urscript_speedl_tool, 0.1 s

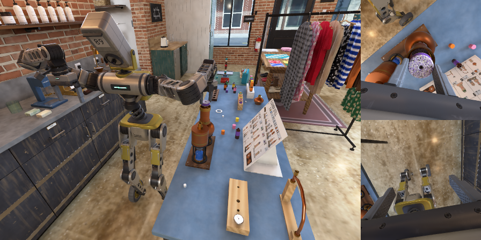R -523 315 749, 0 100 0, -97 0 25, 110. L 130 437 934, -3 100 7, 91 0 42, 49. Base. Camera 751, -2 51 86, 100 4 0

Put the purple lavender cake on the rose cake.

speedl(in_tool([0.000, 0.000, 0.000, 0.00, 0.00, 0.00]), a=5) # right
rq_move(0) # right
speedl(in_tool([0.005, 0.002, 0.038, 0.00, 0.00, 0.00]), a=5) # left
rq_move(151) # left
set_base([0.000, 0.000, 0.00])
